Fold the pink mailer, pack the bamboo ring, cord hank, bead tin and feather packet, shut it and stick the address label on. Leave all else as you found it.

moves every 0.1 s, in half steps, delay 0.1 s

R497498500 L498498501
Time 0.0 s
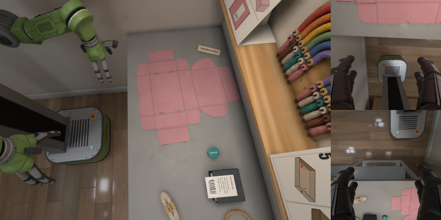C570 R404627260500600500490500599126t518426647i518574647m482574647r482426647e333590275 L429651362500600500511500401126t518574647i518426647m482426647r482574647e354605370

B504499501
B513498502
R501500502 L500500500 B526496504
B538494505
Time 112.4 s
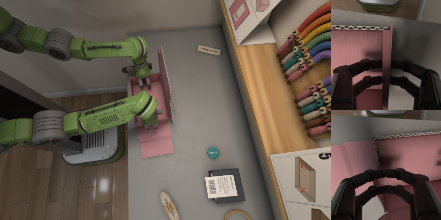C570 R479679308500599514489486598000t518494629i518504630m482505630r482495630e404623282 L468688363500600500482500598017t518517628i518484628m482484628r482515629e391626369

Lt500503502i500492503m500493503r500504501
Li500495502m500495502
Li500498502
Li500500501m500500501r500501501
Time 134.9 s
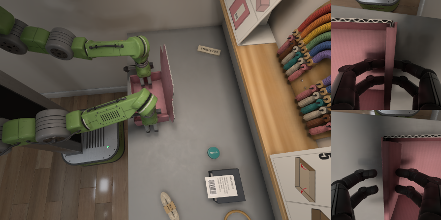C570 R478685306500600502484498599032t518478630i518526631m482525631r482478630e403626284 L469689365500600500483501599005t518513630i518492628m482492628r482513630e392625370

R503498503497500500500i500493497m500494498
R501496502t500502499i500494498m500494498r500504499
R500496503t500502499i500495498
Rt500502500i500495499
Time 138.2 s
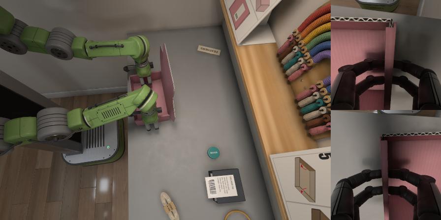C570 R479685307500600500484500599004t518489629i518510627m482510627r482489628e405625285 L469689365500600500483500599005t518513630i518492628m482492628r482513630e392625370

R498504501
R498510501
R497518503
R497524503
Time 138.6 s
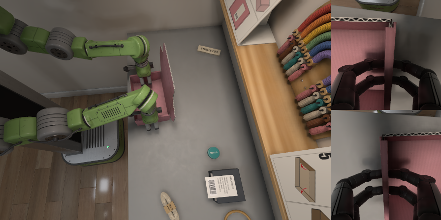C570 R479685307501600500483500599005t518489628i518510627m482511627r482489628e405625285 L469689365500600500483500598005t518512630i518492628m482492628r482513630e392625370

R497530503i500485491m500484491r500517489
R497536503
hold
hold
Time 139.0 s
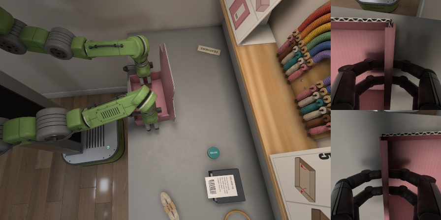C570 R479686307502600500483500599005t518489627i518511626m482511627r482489627e405626285 L469689365500600500482500598005t518512630i518492628m482492628r482513630e392625370

R496532501
hold
hold
Rt500505498i500492496m500491496r500509496
Rt500500501i500499500m500499500r500501500
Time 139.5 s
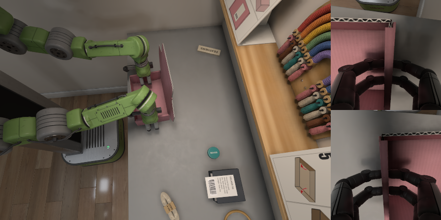C570 R479686307502600500483500599005t518489627i518511626m482511627r482489627e405626285 L469689365500600500482500598005t518512630i518492628m482492628r482513630e392625370

Rt500499500i500501500m500501500r500500501
Rt500498500i500502501r500499501
Ri500503500m500503500r500498500
Rt500497501i500503501m500503501r500498500
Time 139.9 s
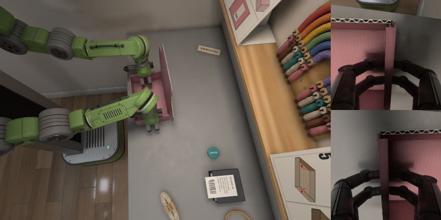C570 R479690307500600500483500599008t518487627i518512626m482512627r482487627e405627285 L470689365500600500483500599005t518513630i518492628m482492628r482513630e392625370

Rt500491503i500508502m500509502r500491501
Rt500489504i500509503m500509503r500489503
Rt500492502i500508503r500490503 Lt500489494i501517486m501518485r501479486
Rt500498501m500504502r500496502
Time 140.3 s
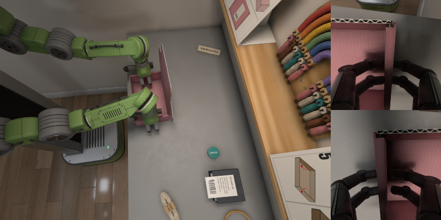C570 R479690307500600500484500599025t518477630i518519629m482520629r482479629e404627285 L469689365500600500483500599005t518513630i518492628m482492628r482513630e392625370

Rm500502501r500500501
Ri500501501
Ri500501501
Rm500501500
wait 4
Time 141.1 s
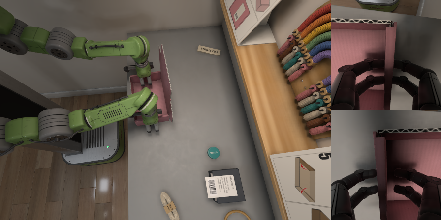C570 R479690307500600500484500599029t518477631i518523631m482523630r482477631e404627285 L469689365500600500483500599005t518513630i518492628m482492628r482513630e392625370

R499498498
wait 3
R497482497t500501499i500498499m500499499r500502499
R499464496t500504499i500495498m500495498r500505498
R500454494t500501500i500498500m500499500r500501500
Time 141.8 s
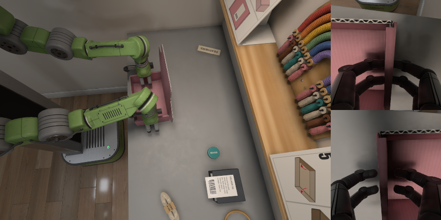C570 R479686307501600500484500599027t518478630i518521630m482522630r482479630e404626285 L469689365500600500483500599005t518513630i518492628m482492628r482513630e392625370

R499456496t500503499i500496499m500496499r500504499
R499456496t500500501i500501501m500501501r500499501
R498458494
R500468484t500499501i500502501
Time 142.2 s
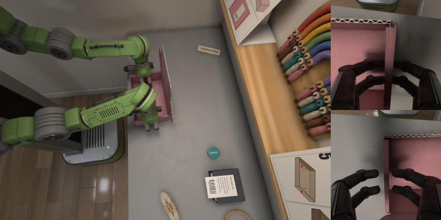C570 R479677306501600500484500599023t518480630i518520630m482520630r482480630e404622285 L469689365500600500483500599005t518513630i518492628m482492628r482513630e392625370

R502484475
R502500480 L497504500
R501512492 L499508498
R499520498 L497512500
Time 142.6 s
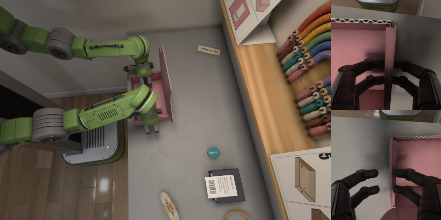C570 R480676302501600500483500599025t518479631i518521630m482521630r482479630e405621284 L469689365500600500483500599005t518513630i518492628m482492628r482513630e392626370

R499526498m500500501 L497516500i501517487m501518485r501479487
R499532498i500501502 L497520500
R499536496i500502504 L497522500
R499536496m500502504 L497524500
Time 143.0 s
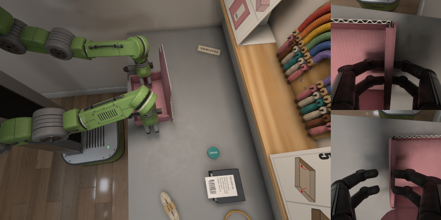C570 R480677303502600501483499599024t518479631i518519626m482519627r482479630e405622284 L469689365501600500483500599005t518512629i518492627m482491627r482513630e393626370

Ri500503506m500503505
Ri500504507m500504506 Lt501488492i500516490m500516490r500479486
Ri500505508m500505507
R499530493i500506509m500505508 L499522498
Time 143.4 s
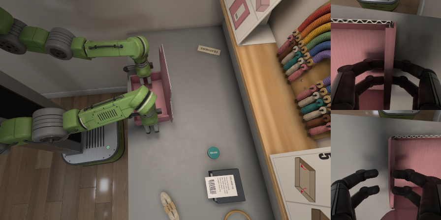C570 R480677303502600502483499599023t518479631i518519626m482519627r482479630e405622284 L469689365501600500483500599005t519512629i518491627m482491627r482512629e393626370

R498514494i500507510m500506508 L499516498
R497498497i500507510m500507508 L499512498
R498482501i500507508 L499506498
R498472504i500507506 L499502498
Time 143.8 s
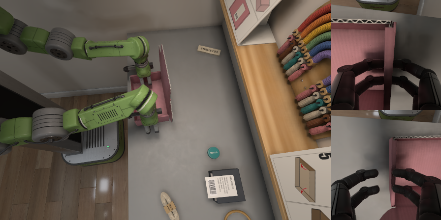C570 R480675303500600501484499599027t518479631i518522634m482523634r482479630e405621284 L469689365501600500483500599005t519512629i518491627m482491627r482512629e392626370

R498474504i500504502m500501500 L497500500
Ri500497496m500497497
Ri500495494m500496496
hold
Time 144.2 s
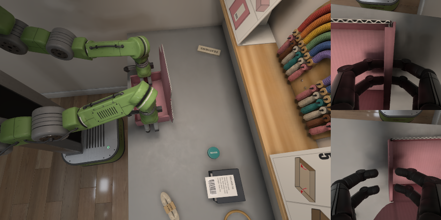C570 R480672303500600500484500599027t518479631i518523633m482523633r482479630e405619284 L470689365500600500483500599005t519512629i518491627m482491627r482512629e392626370

R494494500t500498500i500500497m500500498r500498500 Lt499491494i500513492m500513492r500484490
R482472494 L497498500t500497498i500505498m500505498r500494497
R463452487500502500500 L497496500t500501500i500500501m500500501r500500501
R438458477500504500500i500501500 Lt500502500i500499500m500499500r500501500
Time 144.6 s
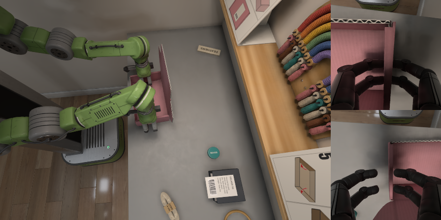C570 R476667302501600500484500599029t518477631i518523630m482522631r482478630e402617283 L469689365500600500483500599006t519513629i518491628m482491628r482512630e392625370

R423480471500506500500 L497492500t500502500i500498500m500498500r500502500
R445494479 L498468501t500502499i500498499m500498499r500502499
R477498491 L501442504t500505500i500493500m500493500r500506500
R497500500500500503500 L502428506t500505501i500492501m500492501r500506500e507476502
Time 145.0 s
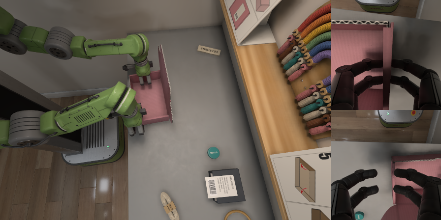C570 R466664298502600500487500599029t518477631i518523630m482523631r482477630e392617280 L469683365501600500483500599012t519516629i518488628m482488628r482516630e392623370

L502430506t500502501i500495502m500495502r500502501
L501430507t500505501i500493502m500493502r500505501
L496434517
R496498498 L489450552i500495501m500495501
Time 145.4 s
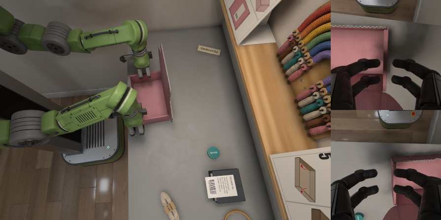C570 R466664298500600500486500599029t518477631i518523630m482523631r482477630e392617280 L470669367501600500483500599026t519522630i518480630m482480630r482521631e392617370

L485470590
L483488612501502502500
L482496618
L481500616500502500500
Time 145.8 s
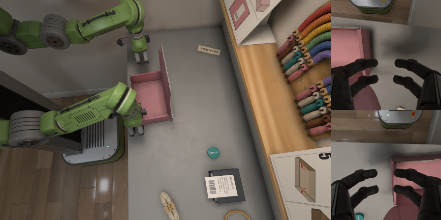C570 R466664298500600500487500599029t518477631i518523630m482523631r482477630e392617280 L466665388500600500484500599030t519523630i518477630m482477630r482523631e391616377

L481498616500502500500
L480498615
L482498611503502500500
L485498587
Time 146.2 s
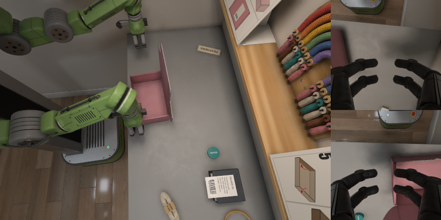C570 R466664298500600500487500599029t518477631i518523630m482523631r482477630e392617280 L463665412500600499485501599030t519523630i518477630m482477630r482523631e392616386

L490498559
L495498528
hold
L497498497
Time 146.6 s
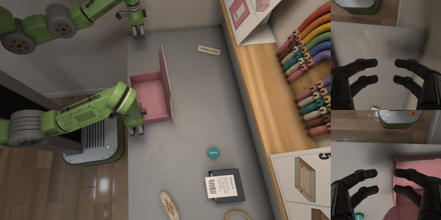C570 R466664298500600500487500599029t518477631i518523630m482523631r482477630e392617280 L462665420500600500486500599030t519523630i518477630m482477630r482523631e392616390

hold
hold
B501494504
B502483511
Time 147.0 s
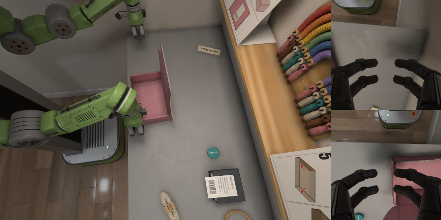C570 R466664298500600500486500599029t518477631i518523630m482523631r482477630e392617280 L461665420500600500485500599030t519523630i518477630m482477630r482523631e392616389

B504471520
B506460528
B508450535
L500498494500502500500 B509442540
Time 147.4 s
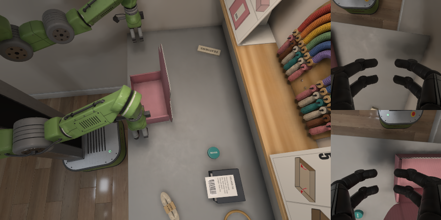C570 R472664293500600500479500598029t518477631i518523630m482523631r482477630e400617269 L458665414500600500478500598030t519523630i518477630m482477630r482523631e391616378

B510437544
B510434546
B510433546
B510436545
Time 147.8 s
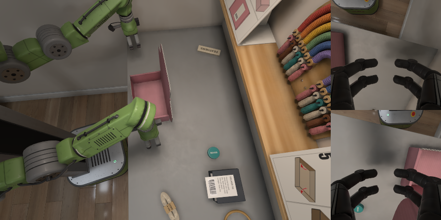C570 R483664284500600500466500594029t518477631i518523630m482523631r482477630e414617252 L454665402500600500467500594030t519523630i518477630m482477630r482523631e392616358

B510439543
B509446538
L497500503 B507454531
B505466524
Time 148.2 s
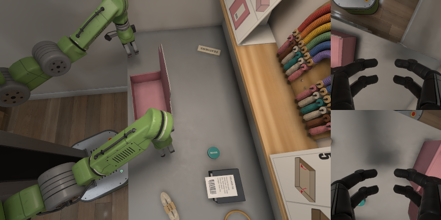C570 R494665278500600500456500590029t518477631i518523630m482523631r482477630e429617238 L452665392500600500456500590030t519523630i518477630m482477630r482523631e395616342

B503477517
B501489508
hold
hold
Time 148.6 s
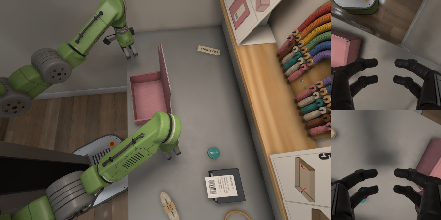C570 R496664277500600500453500589029t518477631i518523630m482523631r482477630e432617235 L450665390500600500453500589030t519523630i518477630m482477630r482523631e395616337

hold
hold
hold
hold
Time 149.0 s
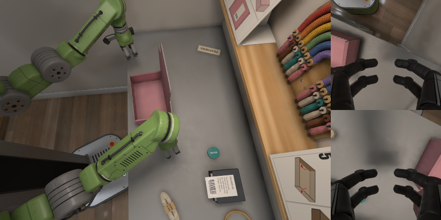C570 R496664277500600500454500589029t518477631i518523630m482523631r482477630e432617235 L450665390500600500454500589030t519523630i518477630m482477630r482523631e395616338

hold
hold
R516498476500494500500e510512497 Le501498502
R535500449500488500500
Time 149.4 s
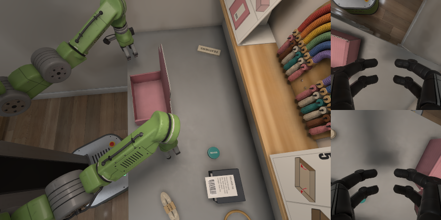C570 R497664275500600500452500588029t518477631i518523630m482523631r482477630e433618235 L450665390500600500454500589030t519523630i518477630m482477630r482523631e395616337

R555500423502484499500
R568500407502480499500
R573500401502478499500
R573500401499478498500
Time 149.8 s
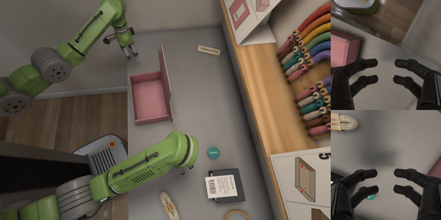C570 R510665258500600502441499581029t518477631i518523630m482523631r482477630e440620231 L450665390500600500454500589030t519523630i518477630m482477630r482523631e395616337

R573500401499478498500
R573498401500478497500
R573498401500478497500
R573500401499478496500
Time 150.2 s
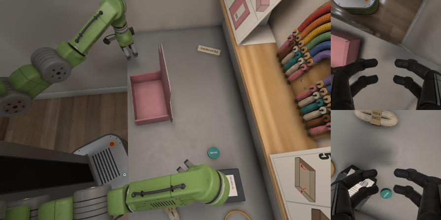C570 R526665238500600502429498570029t518477631i518523630m482523631r482477630e451619226 L450665390500600500454500589030t519523630i518477630m482477630r482523631e395616337

R573500401499478496500
R573498401499478496500
R573498401500478497500
R571500402500478497500
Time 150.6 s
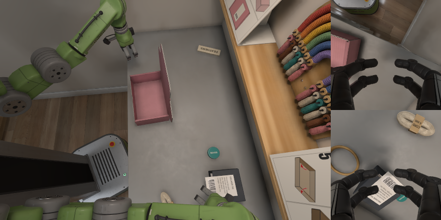C570 R541665217500600503419498558029t518477631i518523630m482523631r482477630e465617218 L450665390500600500454500589030t519523630i518477630m482477630r482523631e395616337

R568514407499478496500
R560536417499478496500
R540572445499478496500
R517596477499480496500
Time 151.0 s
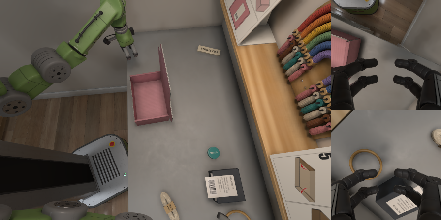C570 R554673201500600504410498545029t518477631i518523630m482523631r482477630e477614210 L450665390500600500454500589030t519523630i518477630m482477630r482523631e395616337

R503590497499484496500
R498560501499488496500
R497530503499494496500
hold
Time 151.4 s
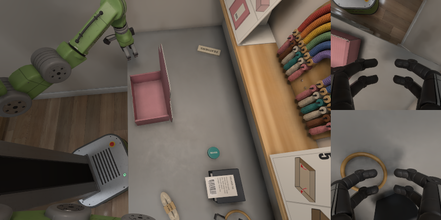C570 R554687200501600504407499536029t518477631i518523630m482523631r482477630e477619210 L450665390500600500454500589030t519523630i518477630m482477630r482523631e395616337

hold
hold
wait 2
R497498503
hold
